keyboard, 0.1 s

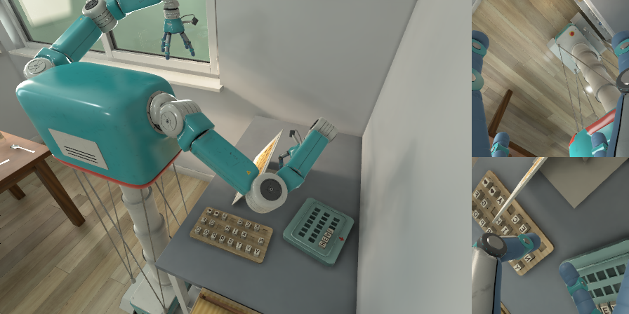R 187 633 672, -40 91 14, 83 42 -35, 29, tips 0 -21 123, 96 0 109, 0 21 123, -96 0 109. L -245 327 1071, 0 100 0, 92 0 -39, 126, tips 0 73 123, 73 0 123, 0 -73 123, -73 0 123. Base. Camera 894, 0 65 76, 100 0 0

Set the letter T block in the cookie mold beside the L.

R> a14 f2 w9 i1 j1
